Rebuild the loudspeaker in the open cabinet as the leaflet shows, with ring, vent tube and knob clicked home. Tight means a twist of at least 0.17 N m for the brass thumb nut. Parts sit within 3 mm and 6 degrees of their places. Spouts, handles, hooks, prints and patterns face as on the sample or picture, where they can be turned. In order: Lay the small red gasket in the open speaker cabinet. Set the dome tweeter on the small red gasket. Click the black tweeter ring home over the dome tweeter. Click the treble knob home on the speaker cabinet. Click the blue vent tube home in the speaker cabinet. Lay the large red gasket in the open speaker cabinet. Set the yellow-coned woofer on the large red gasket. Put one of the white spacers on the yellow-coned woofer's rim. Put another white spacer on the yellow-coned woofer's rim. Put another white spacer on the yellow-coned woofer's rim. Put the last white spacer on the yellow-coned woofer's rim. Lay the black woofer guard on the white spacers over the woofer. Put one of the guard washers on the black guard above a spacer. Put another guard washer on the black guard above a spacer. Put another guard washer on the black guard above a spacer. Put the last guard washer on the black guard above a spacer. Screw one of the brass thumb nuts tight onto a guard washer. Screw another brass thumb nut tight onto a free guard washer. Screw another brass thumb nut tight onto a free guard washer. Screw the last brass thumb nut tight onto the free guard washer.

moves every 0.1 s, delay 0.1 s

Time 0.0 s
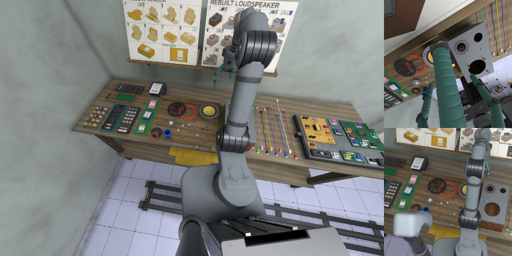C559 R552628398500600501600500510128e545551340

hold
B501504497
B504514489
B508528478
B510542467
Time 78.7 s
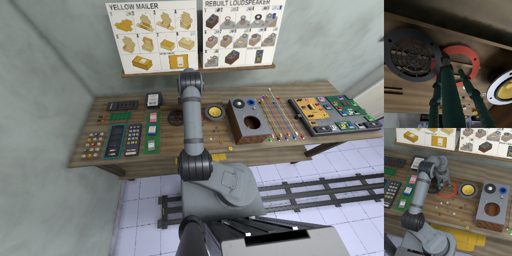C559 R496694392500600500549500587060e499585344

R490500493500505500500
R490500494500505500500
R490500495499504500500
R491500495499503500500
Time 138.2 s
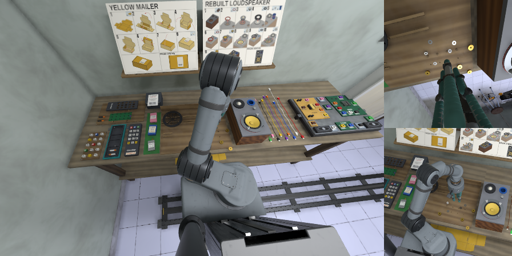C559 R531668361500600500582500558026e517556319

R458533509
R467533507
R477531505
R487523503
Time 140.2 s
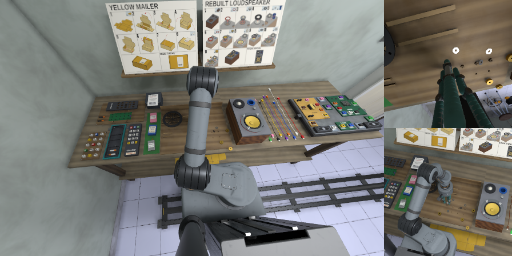C559 R514693365500600500581500558027e510571331

R500506500
hold
hold
R500499500500500500481
hold
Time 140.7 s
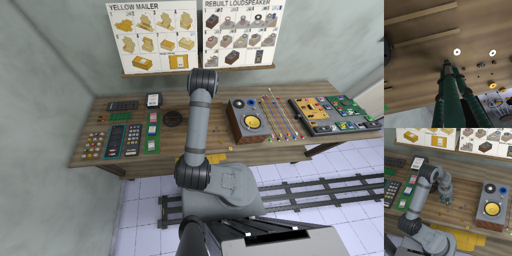C559 R514696365500600500581500558026e510573333

hold
hold
hold
hold
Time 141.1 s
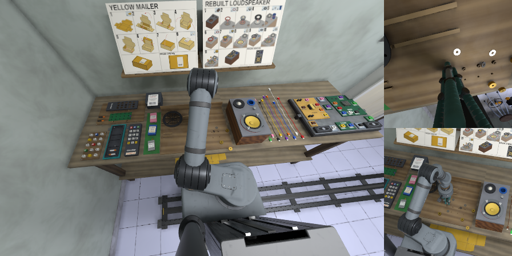C559 R514696365500600500581500558013e510573333

hold
hold
hold
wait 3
R500494500
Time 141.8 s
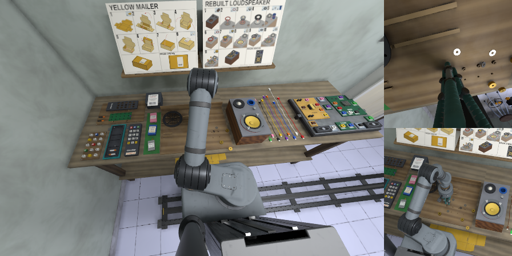C559 R514696365500600500581500558012e510573333

R502487500
R508477499
R516468498
R528464496e513479482
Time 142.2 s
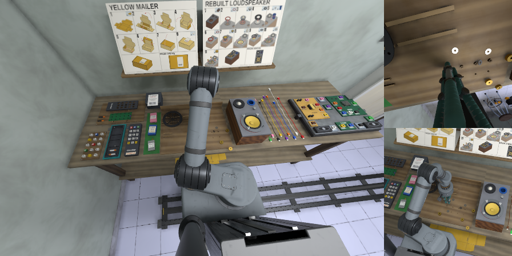C559 R516688364500600501581500558012e512566328

R537466495
R541468494
R544470494
R545471494
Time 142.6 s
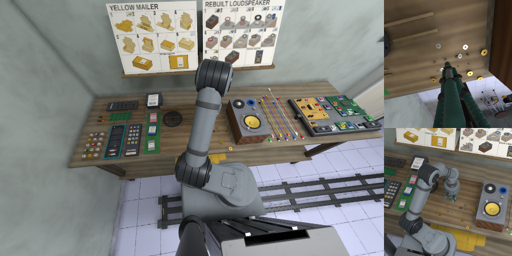C559 R532674362499600501581500558012e520558321

R545473494
R546474494
R547475494
R547476493
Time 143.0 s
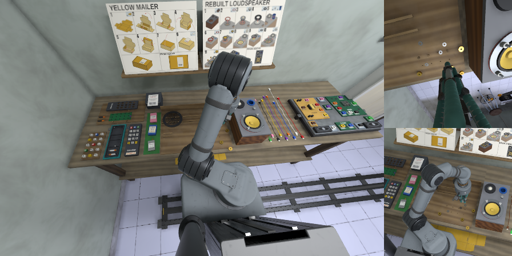C559 R552662360499600501581500558012e528553318

R547477493
R547479494
R548480494
R550482493e526505503
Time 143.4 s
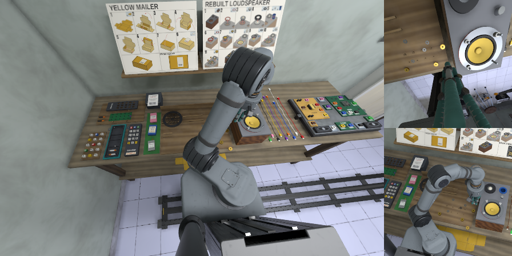C559 R572652357500600500581500558012e538552318

R550484493
R551487492
R550492494
R546502495
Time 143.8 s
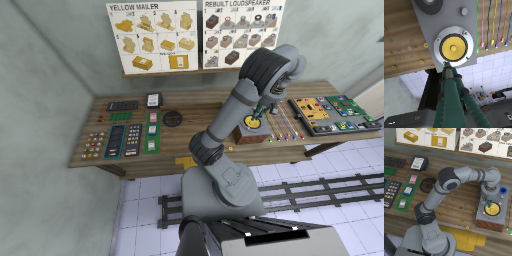C559 R594645353500600500581500558012e551554321

R537510495
R523516496
R511517498
R504514500
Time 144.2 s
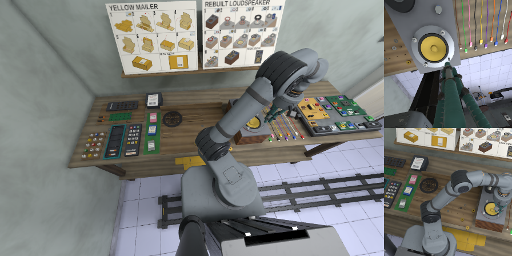C559 R607650352499600500581501558012e560558323

R501510500
R500508500
R500506500
hold
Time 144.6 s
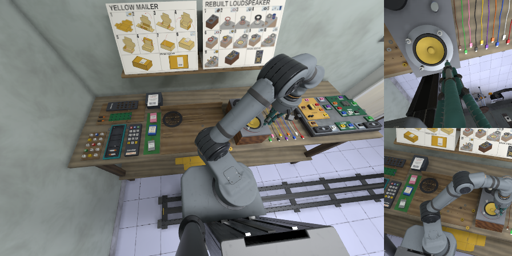C559 R609654351500600500581500558012e562560323

R500501500
hold
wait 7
R500501501
R499503501
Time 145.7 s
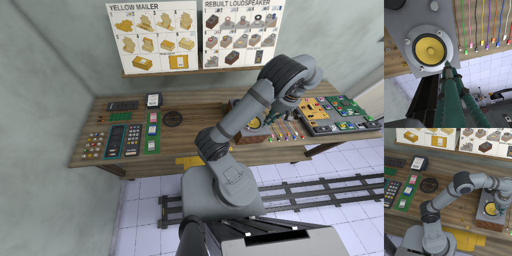C559 R609655351500600500581500558012e562560323

R499505501
R500506500
R500506500
R500505500
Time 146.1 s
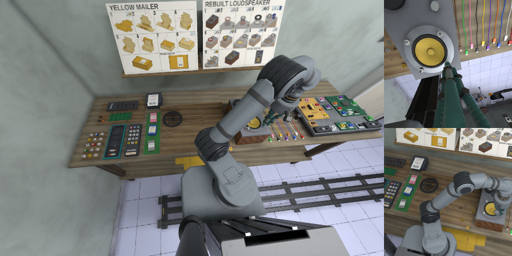C559 R608657352500600500581500558012e562561324

R500505500
R500505499
R500506499
R500506500
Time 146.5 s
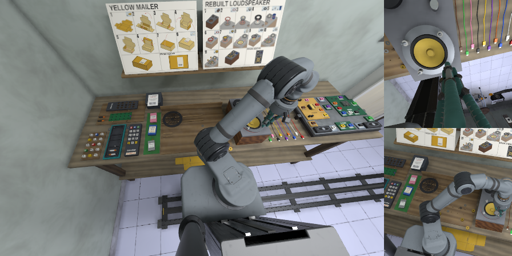C559 R608659352500600500581500558012e562561324

R500506501
R499505500
R499505500
R500505500
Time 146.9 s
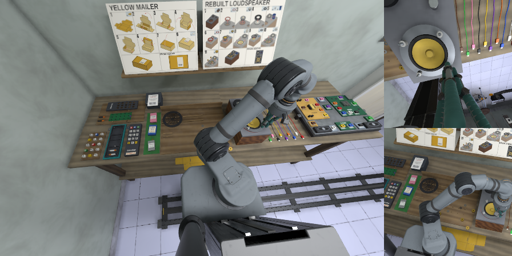C559 R608662352500600500581500558012e563562324

R500505500
R500505500
R500504500
hold
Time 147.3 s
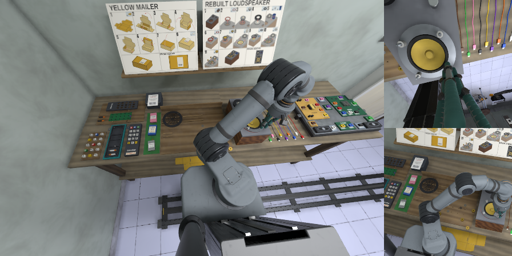C559 R608663352500600500581500558012e564563325

hold
R500500500
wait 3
R500500500500500500511
hold
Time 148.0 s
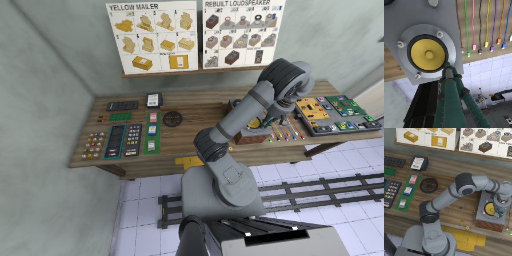C559 R608663352500600500581500558013e564563325

hold
hold
hold
hold
R500495500
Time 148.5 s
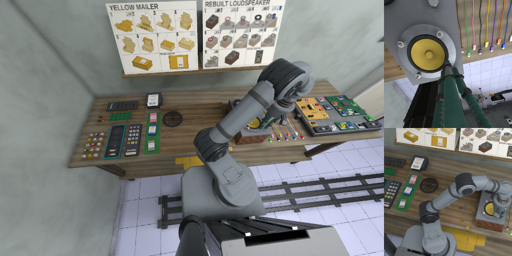C559 R608663352500600500581500558023e564563325

R498488501500499500500
R492477502501494500500
R484469503501489500500
R471470505501482500500
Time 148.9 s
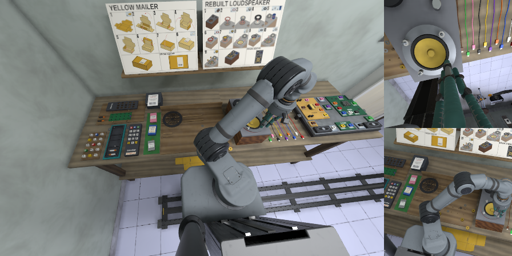C559 R606656352500600501578499563024e558558323

R460476507501475501540
R452483509501470500540
R448488511502467500540
R446494511502466500540
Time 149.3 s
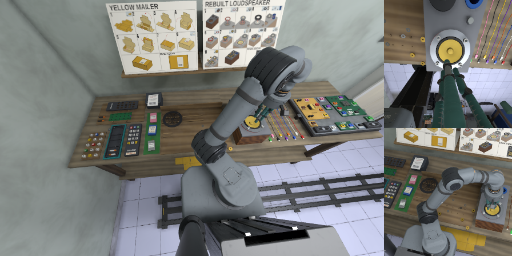C559 R591647355500600503554498584029e547553320

R447497510502466499540
R446500510502465499535
R445502510502465499500
R446505510502466499500
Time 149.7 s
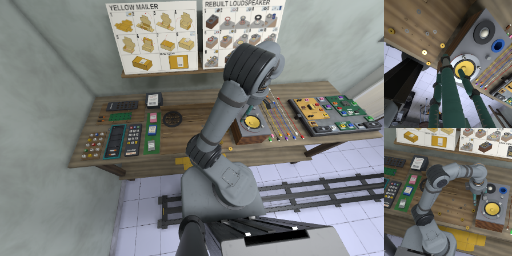C559 R565646360500600506498494600067e529548314

R447506511503466498500
R448507511503466498500
R448508510502467498500
R455508508502472498500e481503496
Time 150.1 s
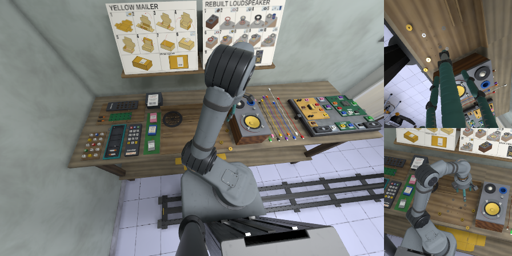C559 R542649365499600510448491585080e519547311

R463507507502477498500e484504497
R466507507502479498500e488499501
R465508508502478498500e492493506
R465509508502477498500e496492508
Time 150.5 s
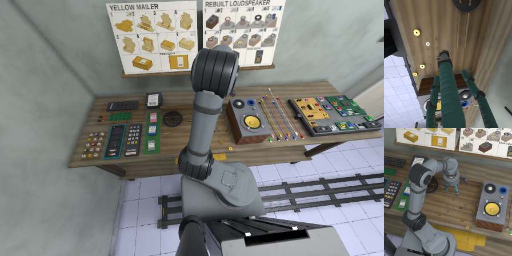C559 R525652368500599512421492561080e513547312

R463510508502476498500e497495509
R457513508502472497500e494499513
R451516509503469497500e489502516
R449518510503468497500e485505518
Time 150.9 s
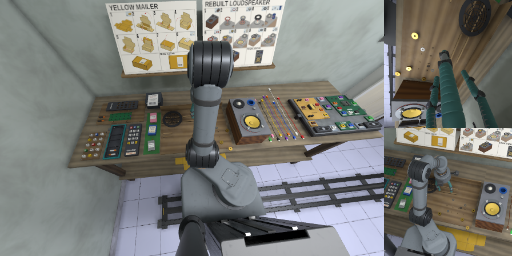C559 R507657371500599514403496525080e509546317

R449520509502468496500e481508521
R451521510503469496500e478511522
R452524510503470496500e476514523
R455527509503472496500e475517524
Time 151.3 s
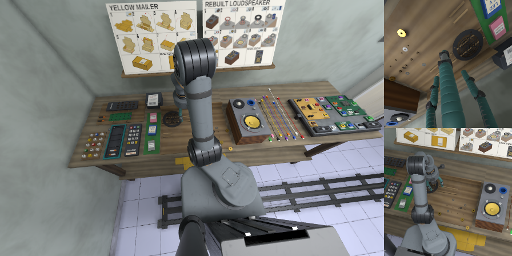C559 R488665375500599517401502483080e502550324

R461529508502476497500e476519523
R470529506502481498500e480519521
R479527505502487499500e484518518
R488520503501492500500
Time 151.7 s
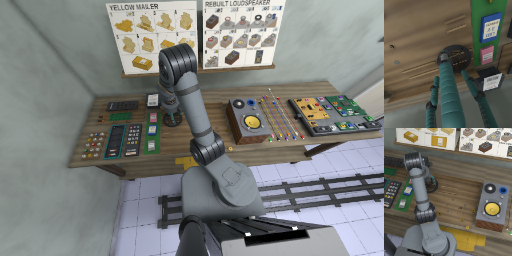C559 R470678378499598520416510447080e490560336

R495512502500496500500
R498505501
hold
hold
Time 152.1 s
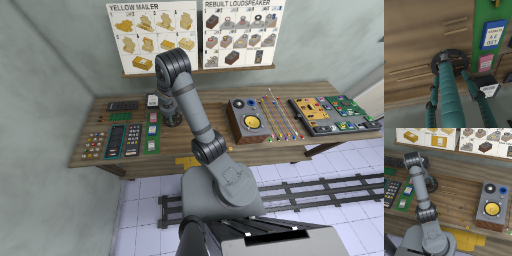C559 R467683379498598520419510443080e488562337

hold
hold
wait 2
R499505500
R498511500
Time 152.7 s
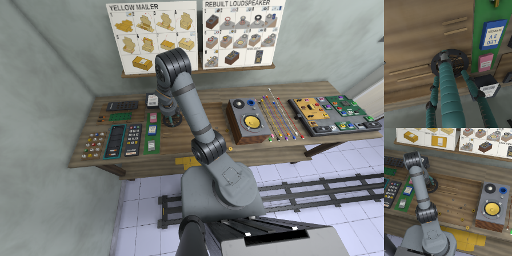C559 R467683379498598520419510443080e488562337

R497517500
R497519500
R498517500
R499513501
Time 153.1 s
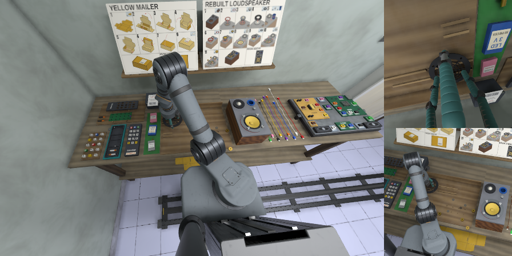C559 R466691379498598520419510443080e485566340

R499510501
R499508501
R500505501
hold
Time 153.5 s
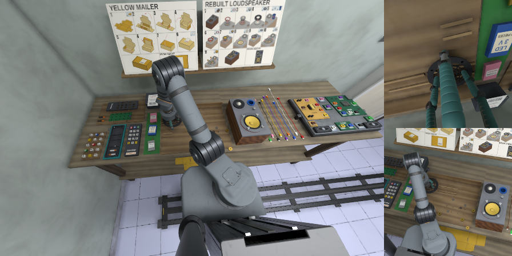C559 R466695379498598520419510443080e483570342

hold
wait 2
R500501500
hold
R500501500
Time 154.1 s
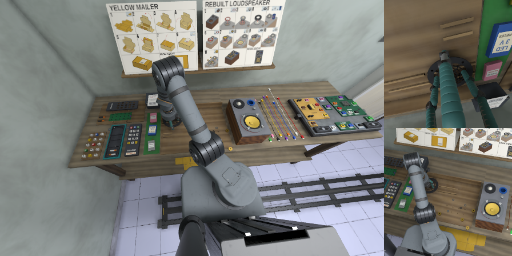C559 R466695379498598520419510443080e482570343

hold
hold
hold
hold
Re502500502
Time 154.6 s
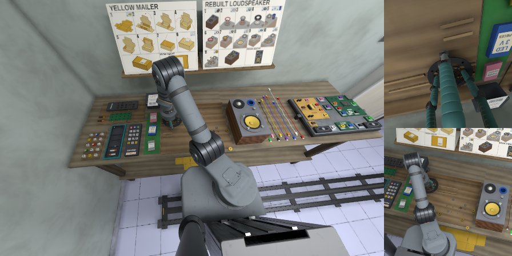C559 R466695379498598520419510443080e482570343

hold
Re505501503
hold
Re506501502
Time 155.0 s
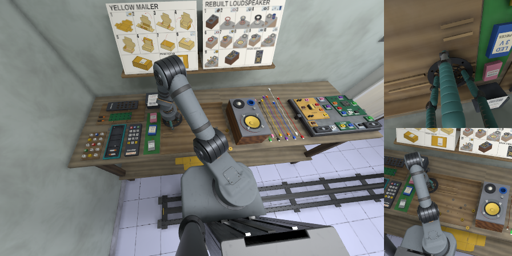C559 R466695379498598520419510443080e484570344

hold
Re507502502
R500501504
R499500508
